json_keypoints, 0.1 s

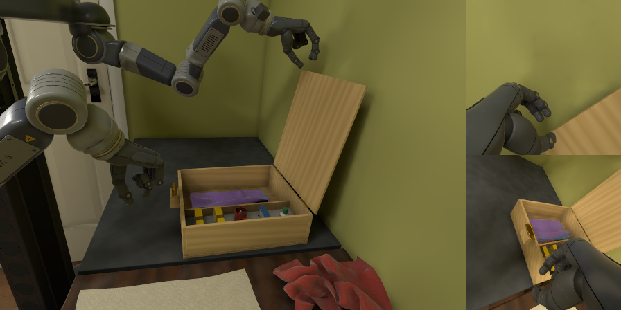R 374 -222 173, 0 0 -100, 50 86 0, 10, tips 15 29 124, 15 65 125, 7 43 74, -10 41 66, -22 39 60. L 721 115 428, 52 17 -84, -80 -24 -54, 24, tips 15 -27 124, 24 -66 125, 6 -66 125, -10 -40 66, -21 -39 59. Base. Camera 581 -658 469, -5 91 -40, 100 8 5
{"right": {"points": [373.8, -221.7, 293.5, 366.1, -235.1, 173.5, 381.3, -208.9, 173.4], "thumb": [14.6, 28.6, 124.4], "index": [15.2, 64.6, 125.1], "middle": [6.7, 43.3, 73.8], "ring": [-9.9, 40.7, 66.1], "little": [-21.5, 39.1, 59.7]}, "left": {"points": [659.5, 95.5, 529.0, 703.8, 110.0, 416.3, 739.1, 120.7, 440.0], "thumb": [15.1, -27.3, 124.3], "index": [23.8, -66.0, 125.1], "middle": [6.3, -66.1, 125.2], "ring": [-9.8, -40.1, 65.9], "little": [-21.1, -39.3, 59.5]}, "base": [0.0, 0.0, 0.000]}

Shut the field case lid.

{"right": {"points": [373.8, -221.8, 293.5, 366.0, -235.2, 173.5, 381.3, -208.9, 173.5], "thumb": [14.8, 29.0, 124.4], "index": [14.7, 64.7, 125.5], "middle": [6.6, 43.2, 73.3], "ring": [-10.0, 40.7, 65.6], "little": [-21.2, 39.1, 59.5]}, "left": {"points": [670.5, 99.0, 525.2, 715.1, 113.4, 412.6, 750.4, 124.2, 436.5], "thumb": [15.3, -26.9, 124.3], "index": [23.8, -66.1, 125.1], "middle": [6.3, -66.2, 125.1], "ring": [-9.9, -40.0, 66.5], "little": [-21.7, -39.4, 59.0]}, "base": [-0.2, 0.0, 0.000]}
